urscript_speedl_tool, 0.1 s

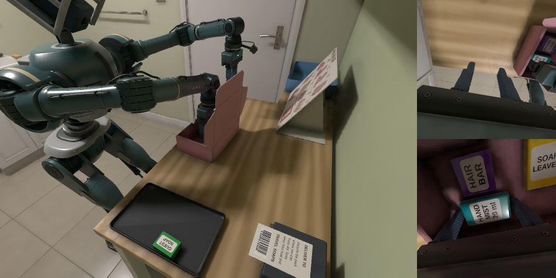R -5 491 706, -1 100 -1, -51 -1 -86, 93. L 96 339 876, 0 100 0, -50 0 -87, 44. Base. Camera 509, -1 61 79, 100 2 0

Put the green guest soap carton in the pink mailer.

speedl(in_tool([0.004, 0.000, -0.093, 0.00, 0.00, 0.00]), a=5) # right
rq_move(22) # right
speedl(in_tool([0.000, 0.000, 0.000, 0.00, 0.00, 0.00]), a=5) # left
rq_move(152) # left
set_base([0.000, 0.000, 0.00])
